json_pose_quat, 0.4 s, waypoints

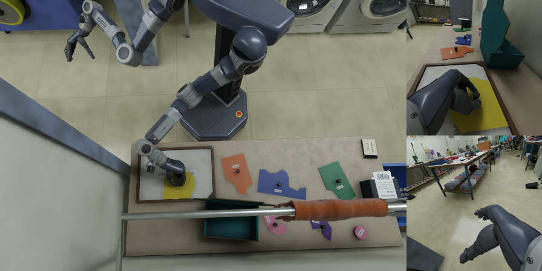R 499 -463 100, 44 56 -71, 78 -62 0, 96, tips 15 -12 123, 21 106 124, 4 106 125, -13 107 122, -28 104 102. L 577 321 26, 40 51 -76, 80 -60 2, 7, tips 14 -30 124, 16 -60 126, 7 -44 65, -10 -42 58, -22 -41 52. Base. Camera 593 498 1133, -22 -22 -95, -71 70 0
{"right": {"position": [0.499, -0.463, 0.100], "rotation": [0.168, -0.832, -0.402, -0.343], "gripper": 0.096, "thumb": [0.015, -0.012, 0.123], "index": [0.021, 0.106, 0.124], "middle": [0.004, 0.106, 0.125], "ring": [-0.013, 0.107, 0.122], "little": [-0.028, 0.104, 0.102]}, "left": {"position": [0.577, 0.321, 0.026], "rotation": [0.146, -0.837, -0.424, -0.313], "gripper": 0.007, "thumb": [0.014, -0.030, 0.124], "index": [0.016, -0.060, 0.126], "middle": [0.007, -0.044, 0.065], "ring": [-0.010, -0.042, 0.058], "little": [-0.022, -0.041, 0.052]}, "base": [0.000, 0.000, 0.000]}

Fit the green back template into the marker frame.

{"right": {"position": [0.499, -0.463, 0.101]}, "left": {"position": [0.557, 0.339, 0.068], "rotation": [0.155, -0.827, -0.444, -0.309], "gripper": 0.028, "thumb": [0.015, -0.018, 0.124], "index": [0.015, -0.076, 0.125], "middle": [0.007, -0.044, 0.069], "ring": [-0.010, -0.042, 0.062], "little": [-0.022, -0.040, 0.055]}}
